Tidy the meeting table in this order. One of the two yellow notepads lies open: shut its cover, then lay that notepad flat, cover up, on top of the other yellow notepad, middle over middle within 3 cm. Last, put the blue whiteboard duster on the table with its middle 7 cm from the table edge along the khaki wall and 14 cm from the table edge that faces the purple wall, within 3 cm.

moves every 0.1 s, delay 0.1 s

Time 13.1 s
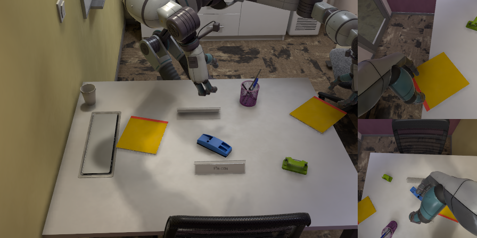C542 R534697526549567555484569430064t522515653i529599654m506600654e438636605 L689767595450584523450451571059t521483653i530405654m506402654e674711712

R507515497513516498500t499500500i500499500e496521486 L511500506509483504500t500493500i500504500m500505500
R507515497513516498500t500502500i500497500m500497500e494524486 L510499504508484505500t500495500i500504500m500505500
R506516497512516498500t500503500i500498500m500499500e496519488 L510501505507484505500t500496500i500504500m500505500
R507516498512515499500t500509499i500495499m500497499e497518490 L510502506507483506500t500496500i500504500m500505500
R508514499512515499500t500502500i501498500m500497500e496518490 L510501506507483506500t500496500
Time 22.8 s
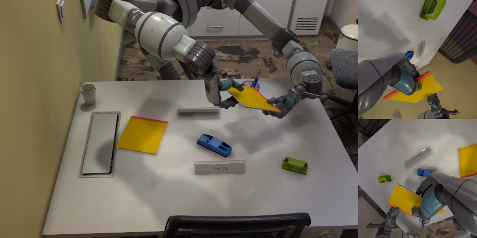C542 R558720531581541542464591481030t522532653i530583654m506583654e439656591 L595737540423450460544413523000t522452653i530433654m506432655e644749684

Rt500504500i500494500m500494500
Rt500504500i500494500m500495500
Rt500504500i500495500m500495500
Rt500504500i500494500m500494500
Rt499504500i500494500m500495500
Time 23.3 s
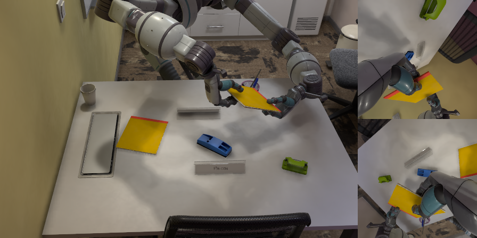C542 R558720531581541542464591481017t522538653i530575655m506575655e439656591 L595737540423450460544413523000t522452653i530433654m506432655e644749684

Rt499504500i500494500m500494500
Rt500504500i500494500m500494500
Rt500504500i500494499m500494499
Rt500504500m500496499
Rt501506498i500495498
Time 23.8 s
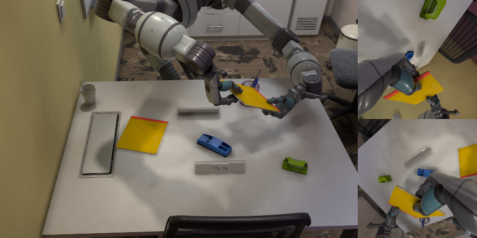C542 R558720531581541542464591481003t521543653i530567655m506567655e439656591 L595737540423450461544413523000t522452653i530433654m506432655e644749684

Rt502516494i500489496m500495497
Rt503526490i499483493m501491495
Rt503527489i499482492
Ri499482492m501491495
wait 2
Rm500491496 Lt502486496i499508497m500505498
Lt499500500i500501500m500500501
Lt500501500i500499500m500499500
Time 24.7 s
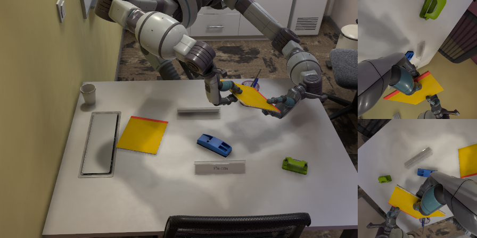C542 R558720531581541541464591481000t521546652i528565654m506565654e439656591 L595737540423450461544413523000t522452653i530433654m506432655e644749684

hold
Lt500500499i500499499m500499499
Li500499500m500499500
Lt500502500i500497500m500497500
Lt500502500i500498500
Lt500503500i500497500m500496500
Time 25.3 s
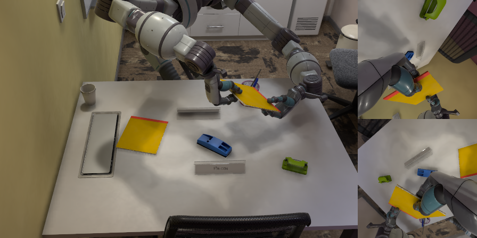C542 R558720531581541541464591481000t521546653i528565654m506565654e439656591 L595737540423450461544413523006t522456653i530429654m506429655e644749684

R500500500 Lt500505500i500495500m500495500
Lt500504500
hold
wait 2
L502501501t500504500i500496500m500496499
L505503503
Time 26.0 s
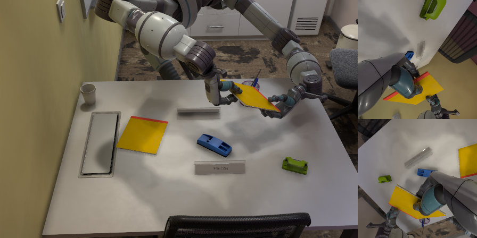C542 R558720531581541542464591481000t521546653i528565654m506565654e439656591 L595737540423450460544413523016t522461653i530424654m506424655e644749684

L510506506m500497500
L516509509t500505500i500495500m500495500
R489504500500497500500 L524512512t500504500
R469510500500492500500 L531515515t500506500i500494500m500494500
R452516499501488499500e474527503 L535515518
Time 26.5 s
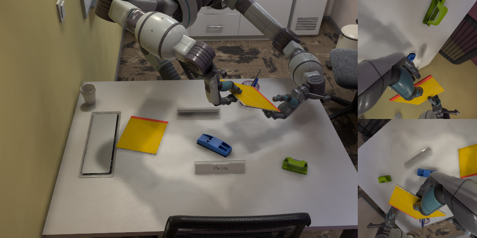C542 R556720531581541543464591480000t521546653i528565654m506565654e438657591 L601741543423450460544413523030t521467653i530417654m506417654e646751687

R446518498501486499500 L536514519
R447518499500486500500 L530510516e511500513
R448518500500486500500
R448518500500486500500 L504500502
R447519500500485500500e483524505
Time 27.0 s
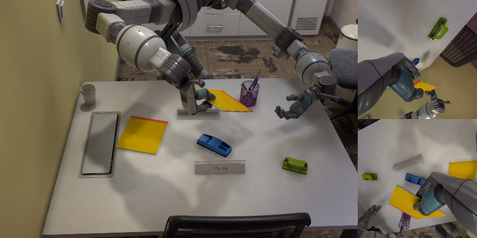C542 R531728531570541559469591473000t521546653i528565654m506565654e425672593 L616746551423450460544413523038t521471653i530413654m506413654e651752694

R447518500500485500500
R448518501500485501500
R448518500500486501500
R448518500500485501500e494497506
R447518500500485500500e496494505
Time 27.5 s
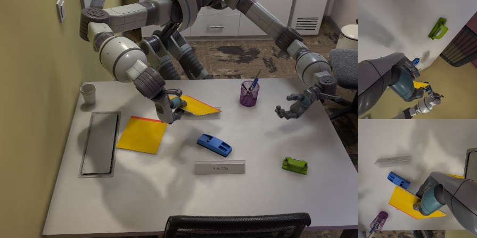C542 R505738532553541574477591466000t521546653i528565654m506565654e417681597 L616746551423450460544413523038t521471653i530413654m506413654e651752693

R448518501500485500500
R448518501500486501500
R448518500500486501500
R448518501500486501500
R449518501500485500500
